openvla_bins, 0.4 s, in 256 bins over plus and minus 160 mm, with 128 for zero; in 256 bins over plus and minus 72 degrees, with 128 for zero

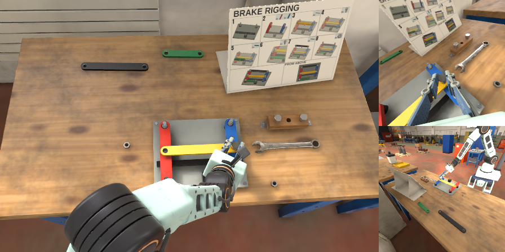R 142 61 932, 31 -36 88, 89 43 -14, 22. Base. Camera 1812, 5 -40 -91

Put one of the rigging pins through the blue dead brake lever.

127 133 140 128 128 128 0 128 128 128
